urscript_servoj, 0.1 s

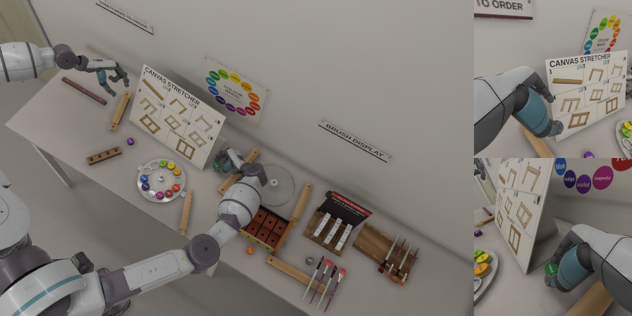R joints 78 20 -82 40 130 -62 -38, 814 -34 30, -46 40 -79, 65 76 1, 14, tips 21 34 153, 23 82 155, 9 54 84. L joints 92 84 -94 100 112 -31 17, 652 460 222, 5 -59 -81, -100 -9 0, 31, tips 21 -23 154, 22 -93 155, 9 -54 93. Torso joints 547. Base. Camera 271 -526 1682, 35 25 -90, 74 -66 10
servoj([1.3646, 0.3426, -1.4274, 0.6972, 2.2687, -1.0820, -0.6700]) # right
rq_move(225) # right
set_thumb([0.021, 0.034, 0.153]) # right
set_index([0.023, 0.082, 0.155]) # right
set_middle([0.009, 0.054, 0.084]) # right
servoj([1.6002, 1.4737, -1.6341, 1.7535, 1.9539, -0.5361, 0.3019]) # left
rq_move(190) # left
set_thumb([0.021, -0.023, 0.154]) # left
set_index([0.022, -0.093, 0.155]) # left
set_middle([0.009, -0.054, 0.093]) # left
set_torso([0.547])
set_base([0.000, 0.000, 0.0000])

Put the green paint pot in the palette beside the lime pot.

servoj([1.3920, 0.4204, -1.4476, 0.8293, 2.2714, -1.0581, -0.6063]) # right
rq_move(255) # right
set_thumb([0.021, 0.039, 0.152]) # right
set_index([0.024, 0.077, 0.154]) # right
set_middle([0.009, 0.055, 0.084]) # right
servoj([1.6012, 1.4749, -1.6341, 1.7567, 1.9496, -0.5360, 0.3063]) # left
set_thumb([0.021, -0.022, 0.154]) # left
set_base([0.000, 0.000, 0.0001])
